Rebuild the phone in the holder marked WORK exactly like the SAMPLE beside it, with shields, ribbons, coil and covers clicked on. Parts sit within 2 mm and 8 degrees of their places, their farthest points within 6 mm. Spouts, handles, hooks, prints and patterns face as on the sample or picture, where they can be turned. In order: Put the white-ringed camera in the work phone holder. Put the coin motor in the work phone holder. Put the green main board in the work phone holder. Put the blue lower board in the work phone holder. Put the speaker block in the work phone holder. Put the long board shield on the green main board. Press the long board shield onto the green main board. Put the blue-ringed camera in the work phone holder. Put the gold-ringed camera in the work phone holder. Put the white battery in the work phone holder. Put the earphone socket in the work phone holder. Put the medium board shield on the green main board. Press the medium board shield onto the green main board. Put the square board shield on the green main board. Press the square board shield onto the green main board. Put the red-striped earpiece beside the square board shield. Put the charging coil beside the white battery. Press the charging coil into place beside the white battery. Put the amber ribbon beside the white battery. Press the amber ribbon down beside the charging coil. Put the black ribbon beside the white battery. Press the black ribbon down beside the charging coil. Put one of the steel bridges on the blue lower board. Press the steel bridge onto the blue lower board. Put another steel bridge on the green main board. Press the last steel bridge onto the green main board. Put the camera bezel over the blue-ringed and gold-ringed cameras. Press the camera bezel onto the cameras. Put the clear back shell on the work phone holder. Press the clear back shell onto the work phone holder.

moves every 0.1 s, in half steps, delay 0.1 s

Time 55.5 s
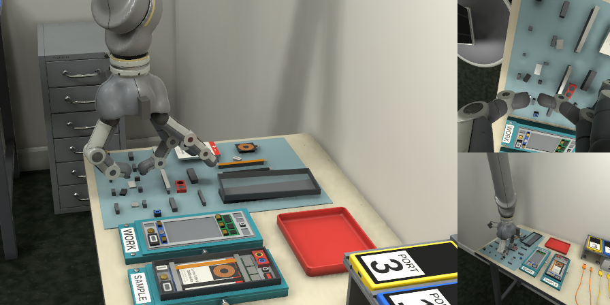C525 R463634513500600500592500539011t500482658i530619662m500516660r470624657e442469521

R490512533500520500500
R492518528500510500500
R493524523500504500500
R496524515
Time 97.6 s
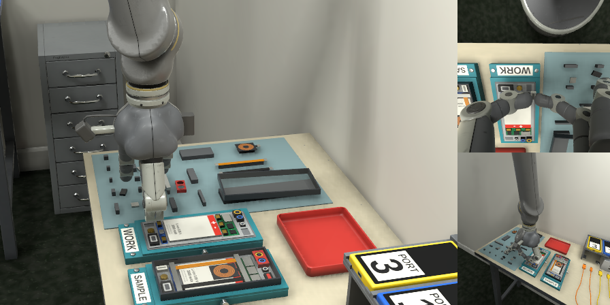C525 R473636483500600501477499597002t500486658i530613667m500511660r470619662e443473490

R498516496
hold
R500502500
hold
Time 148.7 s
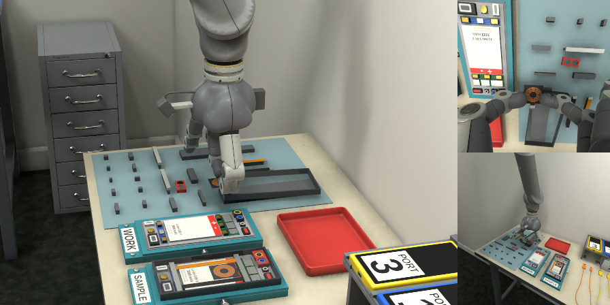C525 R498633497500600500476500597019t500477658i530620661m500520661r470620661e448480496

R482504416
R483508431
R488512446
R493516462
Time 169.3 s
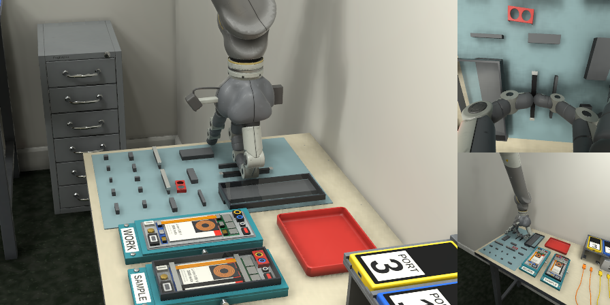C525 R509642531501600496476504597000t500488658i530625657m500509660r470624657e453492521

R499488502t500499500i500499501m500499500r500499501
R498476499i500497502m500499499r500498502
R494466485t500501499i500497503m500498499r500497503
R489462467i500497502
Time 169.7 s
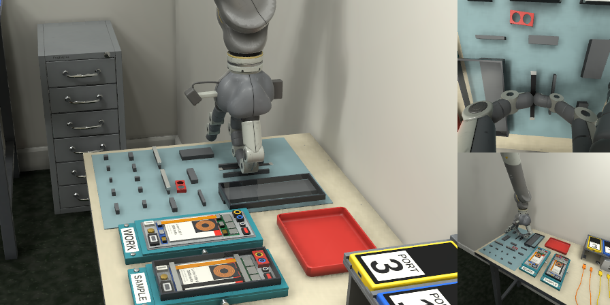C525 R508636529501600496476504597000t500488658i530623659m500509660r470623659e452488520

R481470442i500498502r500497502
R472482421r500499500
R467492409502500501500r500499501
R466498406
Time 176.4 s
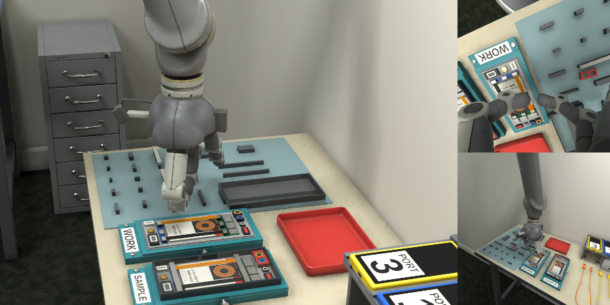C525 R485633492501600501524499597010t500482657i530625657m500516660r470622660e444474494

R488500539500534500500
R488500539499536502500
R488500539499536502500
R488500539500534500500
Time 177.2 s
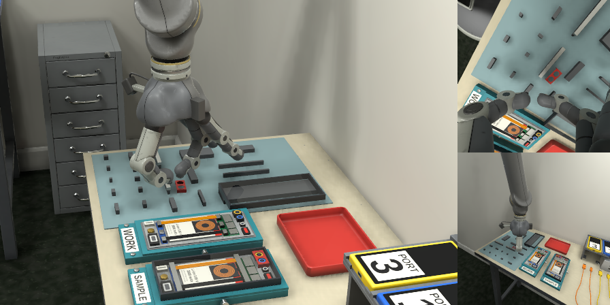C525 R480633509501600500572499570010t500482657i530625657m500516660r470622660e445472513

R489500538500534500500
R489500538500536500500
R489500541500536500500
R489502541499534502500
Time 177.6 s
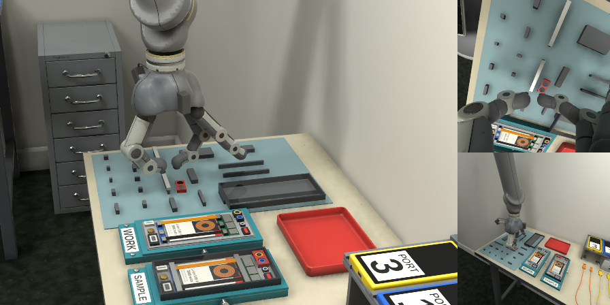C525 R477633519501600500589499545010t500482657i530625657m500516660r470622660e444471522

R489504538499532502500
R489506538500528500500
R489510535500522500500
R489516532500514500500
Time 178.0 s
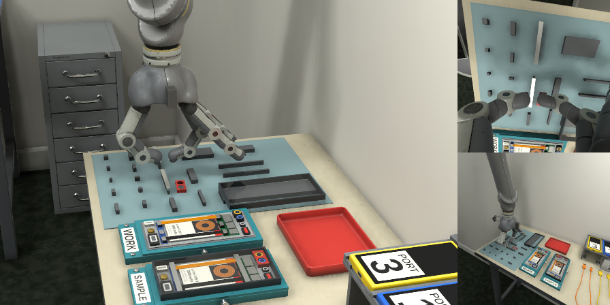C525 R475635526500600500596500527010t500482657i530625657m500516660r470622660e442472531

R493518520500506500500
R498518509
hold
R500504500
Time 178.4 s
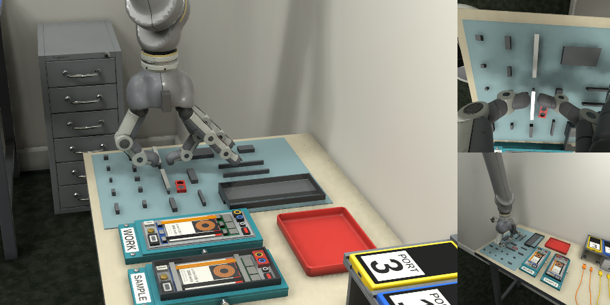C525 R474638529500600499597500524010t500482657i530625657m500516660r470622660e443475533

hold
hold
R500504500
R500510500
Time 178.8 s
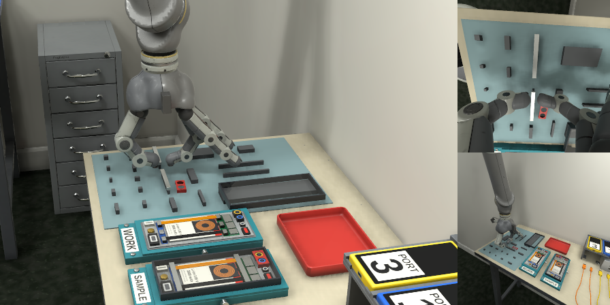C525 R474639529500600499597500525010t500482657i530625657m500516660r470622660e444475533

R500512500
R500510500502502501500
hold
hold
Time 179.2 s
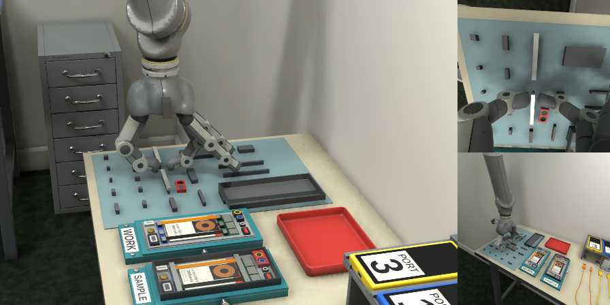C525 R474641529500600500597500524010t500482657i530625657m500516660r470622660e445477532

R500500500
hold
Rt500505500m500496500r500503497
Rm500495500
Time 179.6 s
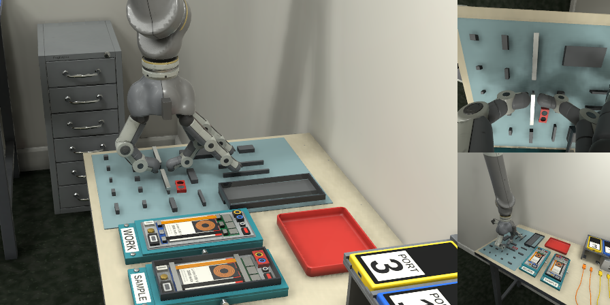C525 R474641529500600500597500524007t500484658i530625657m500514660r470622660e445477532

Rt500505500
Rt500504500m500495500
Rt500503500m500495500
Rt500499500m500499500
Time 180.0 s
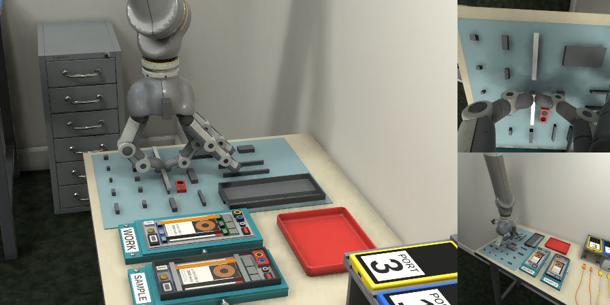C525 R474641529500600500597500524000t500487658i530625657m500510661r470621660e445477532

R500498500t500500499i500498502m500498498r500502498
R498488499i500497503r500500499
R500474494t500502499i500496503m500498499r500499500e488478505
R501468474i500497503
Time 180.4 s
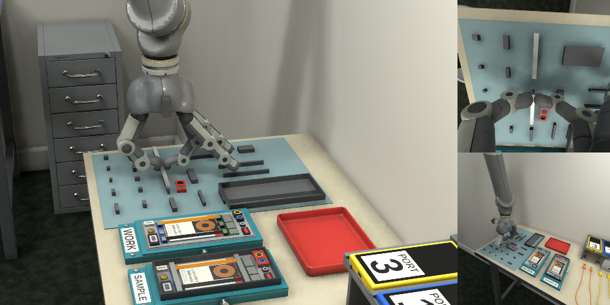C525 R474638528500600500597500524000t500487658i530622660m500510660r470617664e443475533

R503470450500500497500i500497502r500503498
R505478423i500496503
R505490405
R505496397501500498500i500497502
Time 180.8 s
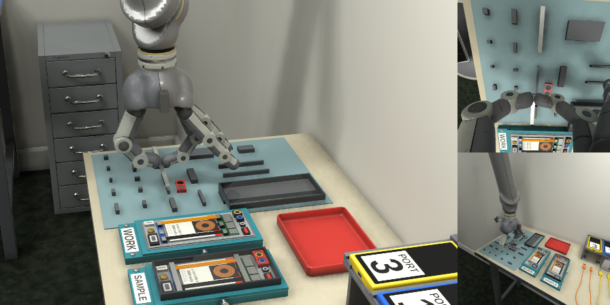C525 R475633513501600500597499524000t500487658i530618663m500510660r470618663e443470521

R503500398
R503502406
R503504419
R503506434500500497500
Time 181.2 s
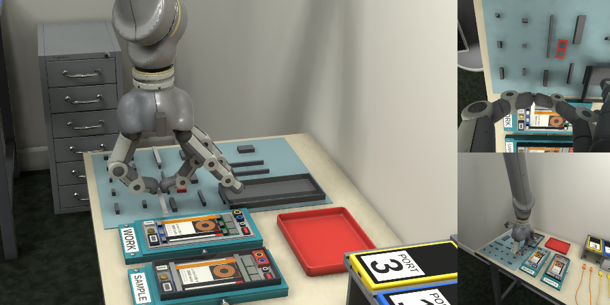C525 R476634491502600501597498524000t500487658i530615664m500510660r470618663e444471503

R501510449
R501514467
R500516487
R500510497
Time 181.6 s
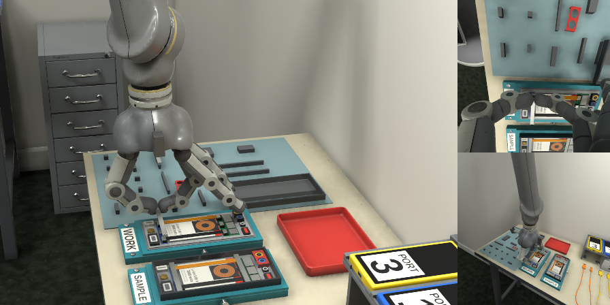C525 R476636485503600501597497524000t500487658i530615664m500510660r470618663e445474496

hold
hold
R500500500
R500502500
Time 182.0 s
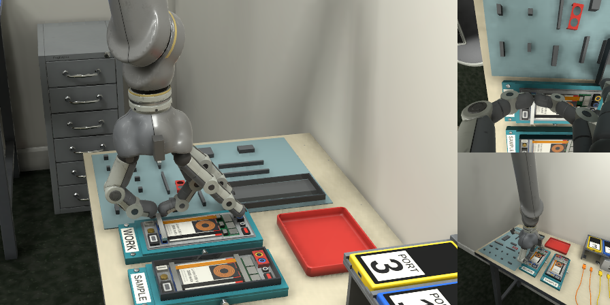C525 R476637484503600501597497524000t500487658i530615664m500510660r470618663e445474496

R500506500
R499508502
R499506502
hold
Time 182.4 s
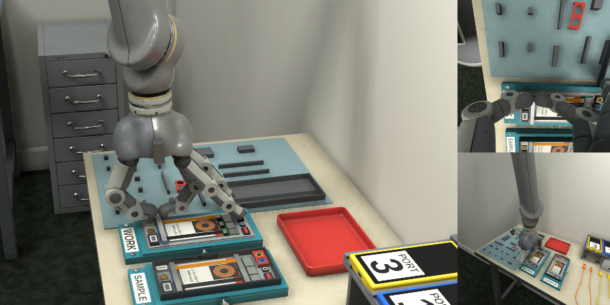C525 R476638485503600501597497524000t500487658i530615664m500510660r470618663e445475496

hold
Rt500501500r500501499
Rm500499500
Rt500499500m500501500r500501500
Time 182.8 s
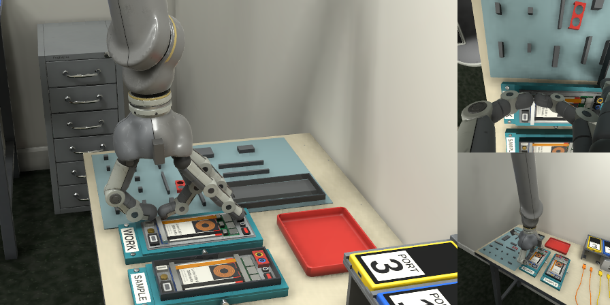C525 R476638485503600501597497524000t500487658i530615664m500510660r470617664e445475496

Rt500498500m500503500r500501499
Rt500496500m500504500
Rt500497500i500504497r500504497
Ri500506495r500505496
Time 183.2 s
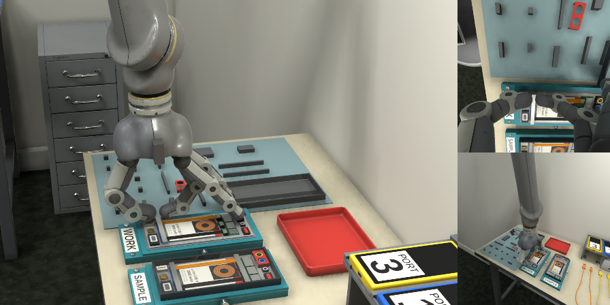C525 R476638485503600501597497524006t500484658i530616664m500514661r470619662e445475496

Ri500507495r500505496
Ri500505496r500503497
R500494500i500503497r500502498
R500488500r500502498
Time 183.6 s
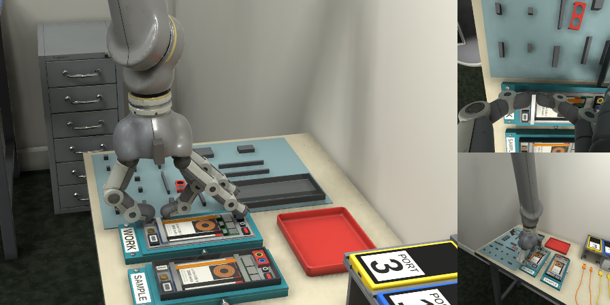C525 R476637485503600501597497524007t500484658i530621661m500514661r470621660e445475496

R500490500i500505496r500504496
Ri500505496
hold
Rr500503497
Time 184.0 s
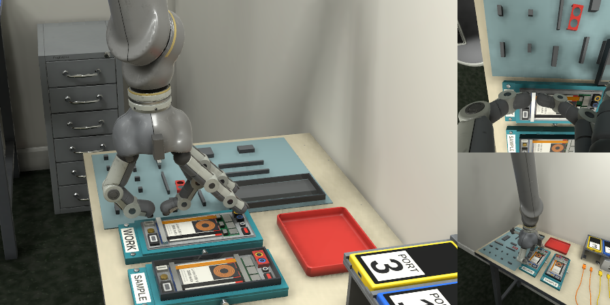C525 R476636485503600501597497524007t500484658i530624658m500514661r470622660e445474496

R500500500501496498500t500504500m500495499
R500500500498474499500t500505500m500494499
R500500497498450499500
R500500500498436499500t500504500m500496500
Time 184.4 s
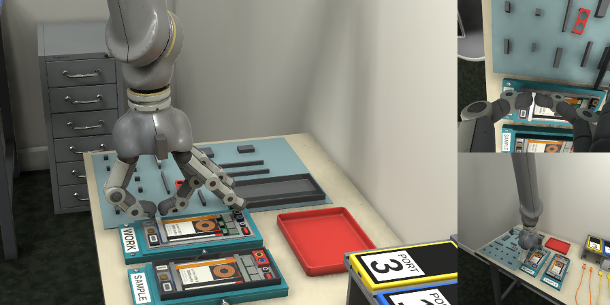C525 R476637484504600501587496548000t500488658i530625657m500509660r470621661e444473494

R500500500497428500500t500499500m500499500
R500500500497422500500t500500499i500499501r500503498
R500500500497418500500t500500499i500498501m500498499r500502498
R500500500497416497500i500498502
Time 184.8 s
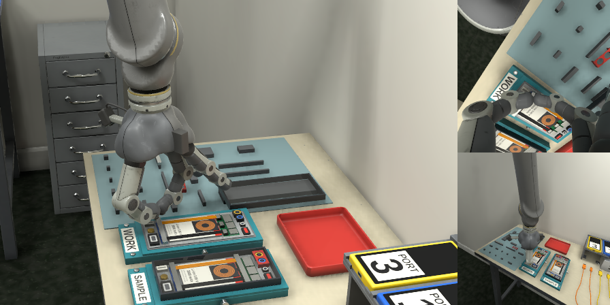C525 R476637484503600501550498586000t500488658i530624658m500509660r470622659e443474489

R500500500497418497500i500498502r500499501
R501500493499440502500i500498502
R504500485500466503500i500499501r500498502
R505502481502476501500r500500499e497506482
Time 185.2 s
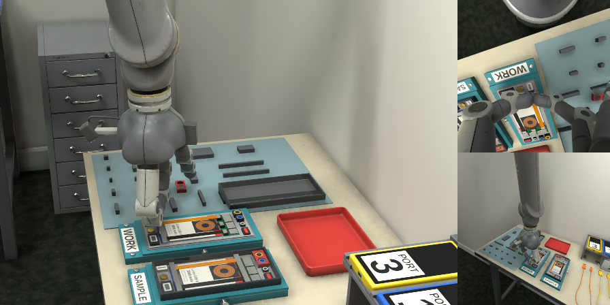C525 R476637483503600501506499600000t500488658i530622660m500509660r470621660e442474484

R504502480500474503500r500501499e497506482
R504502483500472503500r500501499
R505502481499474502500
R506504484500476500500
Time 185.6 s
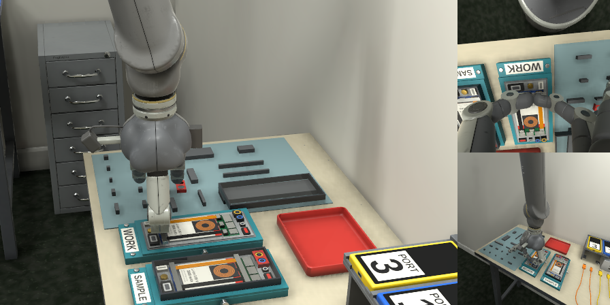C525 R478637478501600502482499598000t500488658i530622659m500509660r470619662e441476480

R503506490502480501500
R501510493
R500512497500498500500
R500516500
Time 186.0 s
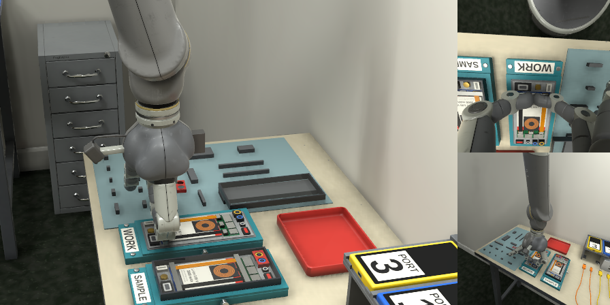C525 R478639477500600502475498597000t500488657i530622659m500509659r470619662e441478477

R500522500
R500526500
R499530502
R500530503
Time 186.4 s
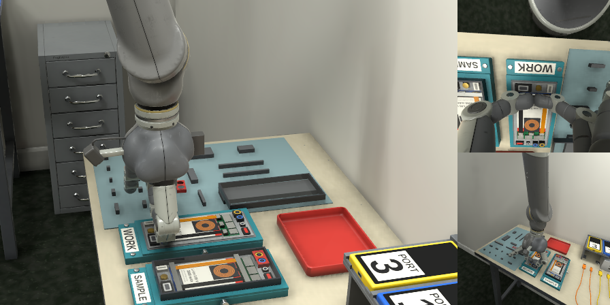C525 R478639477501600502476498597000t500488655i530622659m500510657r470619662e442478477

hold
hold
R499514502m500499503r500504496
R499498502t500497503i500501499m500502503r500505496
R499488502t500495503i500502498m500505503
